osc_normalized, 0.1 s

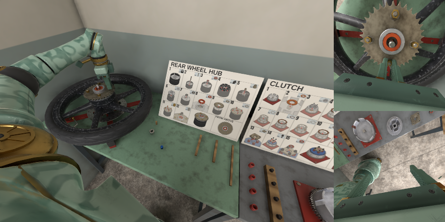R 313 -477 341, 1 1 -100, 1 -100 -1, 110. L 434 605 164, -1 0 -100, 66 75 0, 12. Base. Head 35 45. Camera 151 46 530, 58 41 -71, 57 -82 0

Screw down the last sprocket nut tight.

[0.000, 0.000, 0.000, 0.000, 0.000, 0.000, -1.00, 0.001, -0.003, -0.001, -0.001, 0.002, -0.351, 1.00, 0.000, 0.000, 0.000, 0.000, 0.000]
